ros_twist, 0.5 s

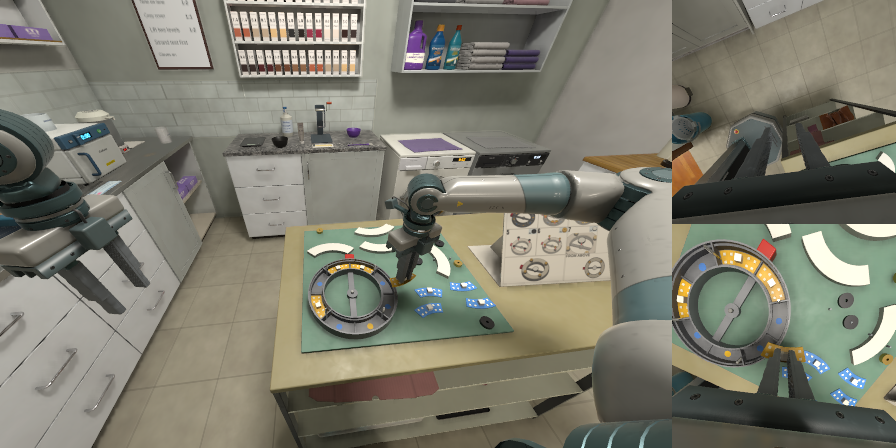R 494 -313 938, 0 -1 -100, 22 -98 1, 13. L 471 272 1091, 0 0 -100, 94 -34 0, 44. Base. Camera 139 -23 1427, 78 -21 -60, -26 -97 0

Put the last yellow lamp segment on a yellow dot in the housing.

right_twist: {linear: {x: -0.107, y: 0.184, z: -0.014}, angular: {x: 0.00, y: 0.01, z: -0.12}}
right_gripper: {position: 0.010}
left_twist: {linear: {x: 0.000, y: 0.001, z: 0.000}, angular: {x: 0.00, y: 0.00, z: 0.00}}
left_gripper: {position: 0.044}
cmd_vel: {linear: {x: 0.000, y: 0.000}, angular: {z: 0.000}}
